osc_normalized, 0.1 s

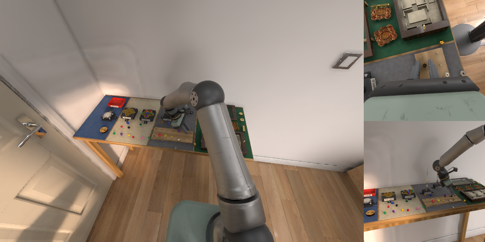R 536 209 49, -8 -50 -86, -99 16 0, 21. Camera 9 162 742, 65 10 -76, 15 -99 0

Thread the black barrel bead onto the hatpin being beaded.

[0.003, 0.000, -0.013, 0.000, 0.000, 0.000, 0.63]
